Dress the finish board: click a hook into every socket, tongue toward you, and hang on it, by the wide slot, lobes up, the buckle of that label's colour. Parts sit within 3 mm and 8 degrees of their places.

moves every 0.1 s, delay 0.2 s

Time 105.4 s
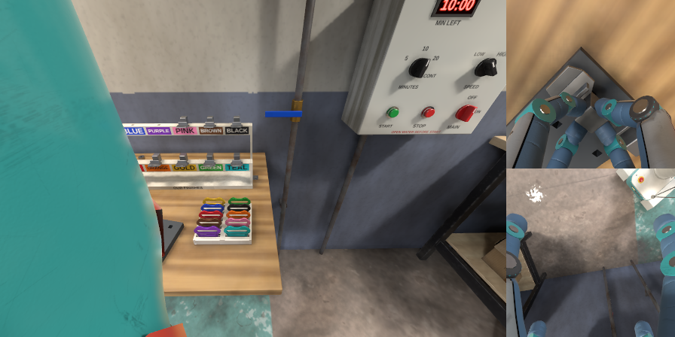C535 R622484250501600500444501583126t500427623i572500623m500572623r428500623e603461188 L382598332500600500402500520013t500514622i514500622m500488622r486500622e375513267 E555535

L512459525500499500500e494494518
L517465535500498500500e492491533
L518471540499497500500
L519474542500496499500
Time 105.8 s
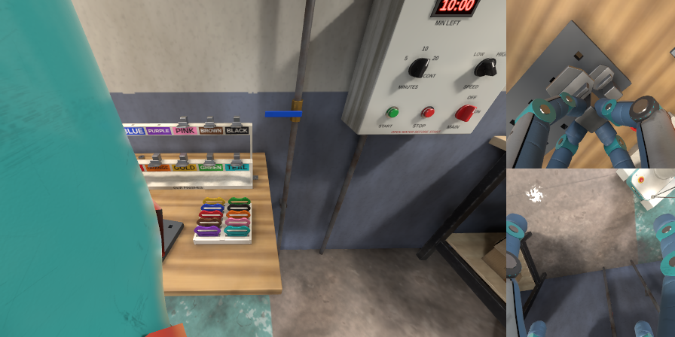C535 R622484250501600500444501583126t500427623i572500623m500572623r428500623e603461188 L385582339500600501402500519013t500514622i514500622m500488622r486500622e372510270 E555535

L520475542500495499500
L520474542500495500500
L519474542500495500500
L519474541500495500500
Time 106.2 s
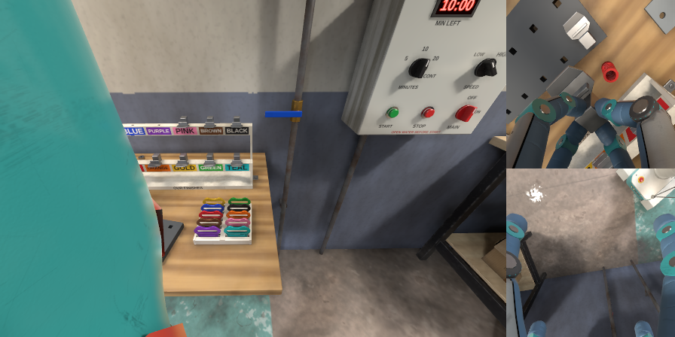C535 R622485250501600500444501583126t500427623i572500623m500572623r428500623e603461188 L394569359500600500401500513013t500514622i514500622m500488622r486500622e372508288 E555535

L520474541501495500500
L520474541501495500500
L519475542500495500500
L519479543500496500500
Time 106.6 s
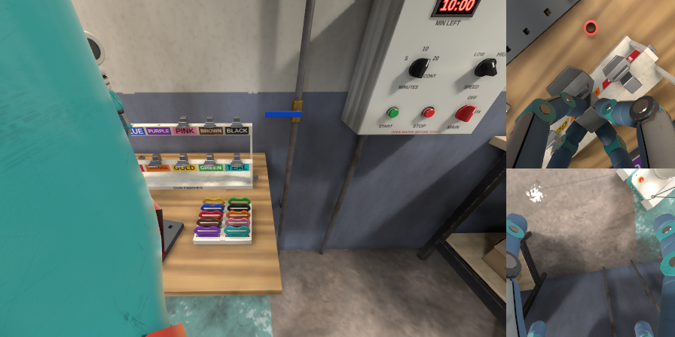C535 R622485250501600500444501583126t500427623i572500623m500572623r428500623e603461187 L403558377500600500400500505013t500514622i514500622m500488622r486500622e377507307 E555535

L519483544500497500500
L518490543
L515496539501499500500
L510499528
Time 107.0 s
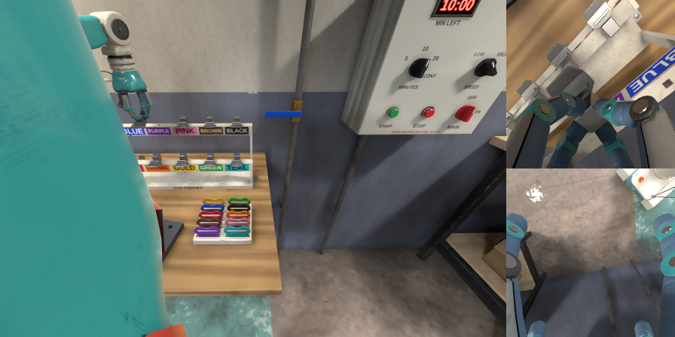C535 R622485250501600500444501583126t500427623i572500623m500572623r428500623e603461187 L412550397500600500400500500013t500514622i514500622m500488622r486500622e386502326 E555535

L506500517
L502499508
L500499502
hold
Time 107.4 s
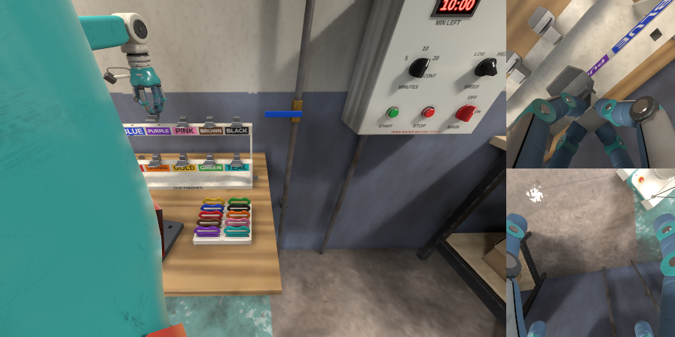C535 R622485250501600500444501583126t500427623i572500623m500572623r428500623e603461187 L416550408500600500400500499013t500514622i514500622m500488622r486500622e397500337 E555535

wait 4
L499499499
hold
hold
L499503498
L499507498
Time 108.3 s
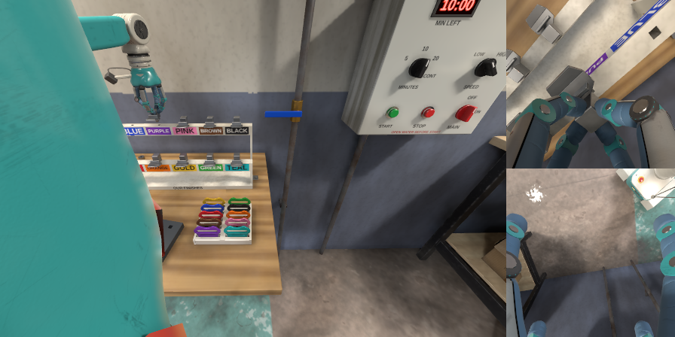C535 R622485250501600500444501583126t500427623i572500623m500572623r428500623e603461187 L416551408500600501400500499013t500514622i514500622m500488622r486500622e397500338 E555535

L499509499
L500508500
L500508499
L499509499
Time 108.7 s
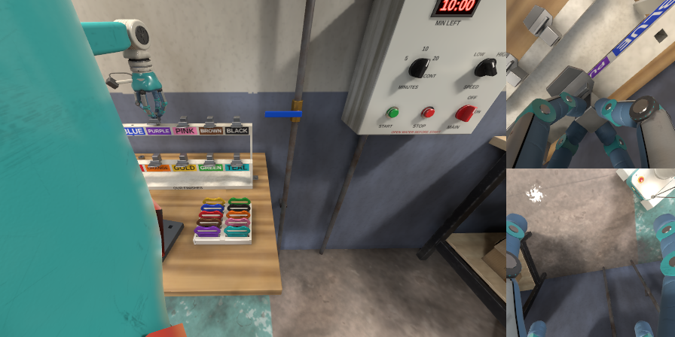C535 R622485250501600500444501583126t500427623i572500623m500572623r428500623e603461188 L416554408500600501400500499013t500514622i514500622m500488622r486500622e397501337 E555535

L499505499
hold
hold
L499500498499500500500
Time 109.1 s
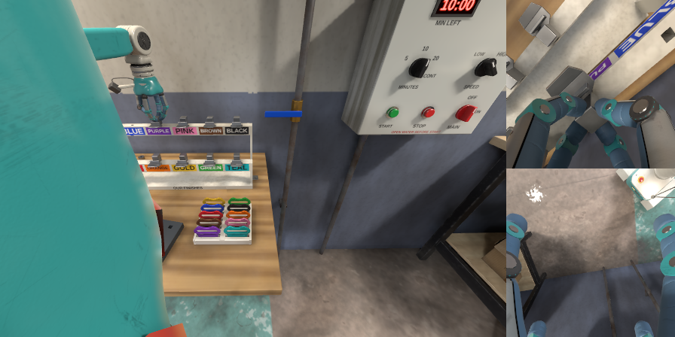C535 R622485250501600500444501583126t500427623i572500623m500572623r428500623e603461187 L416557408500600501400500499013t500514622i513500622m500488622r486500622e398503337 E555535

hold
hold
L499504498
L499508499
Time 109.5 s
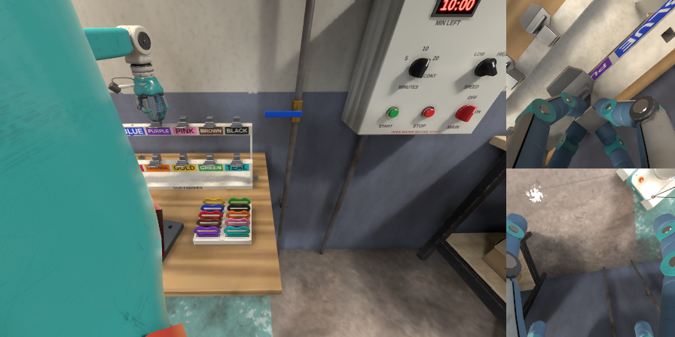C535 R622485250501600500444501583126t500427623i572500623m500572623r428500623e603461187 L416557408500600500400500499013t500514622i513500622m500488622r486500622e398503337 E555535

L498512498
L498515498
L498515498
L498514498
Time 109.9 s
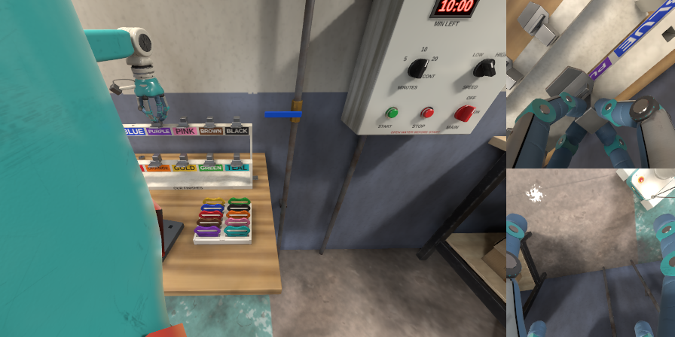C535 R622485250501600500444501583126t500427623i572500623m500572623r428500623e603461188 L416557409500600501400500500013t500514621i513500622m500488622r486500622e399503338 E555535

L498508498
L498503498
L498498498
L499495498
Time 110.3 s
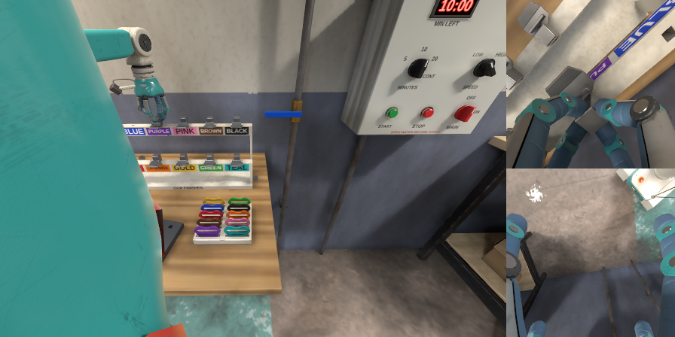C535 R622485250501600500444501583126t500427623i572500623m500572623r428500623e603461188 L416557409500600501400500500013t500514621i513500622m500488622r486500622e399503338 E555535

L499495498
hold
hold
L499497499t500475482i464500470m500535470r536500470
L499498499t500491495i485500492m500514492r515500492
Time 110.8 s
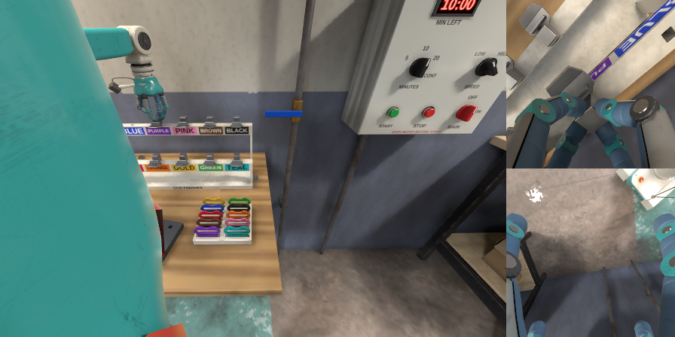C535 R622485250501600499444501583126t500427623i572500623m500572623r428500623e603461187 L416557408500600500400500499013t500514621i513500622m500488622r486500622e398502337 E555535

L499499499t500501500i501500500m500499500r499500500
L499497499t500502500i502500500m500498500r498500500
L499491499t500503500i502500500m500498500r498500500
L499484498t500503499i503500499m500497499r497500499
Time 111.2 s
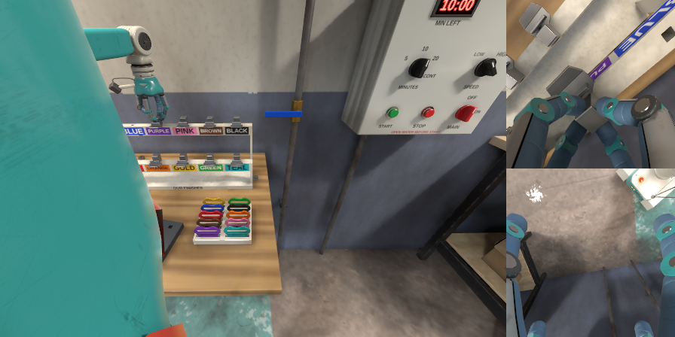C535 R622485250501600500444501583126t500427623i572500623m500572623r428500623e603461188 L416557408500600500400500499017t500516622i515500623m500486623r484500623e399502338 E555535

L499482490t500507501i508500500m500491500r493500500
L499486480
L497495468500501500500
L494504460500503500500e474513466
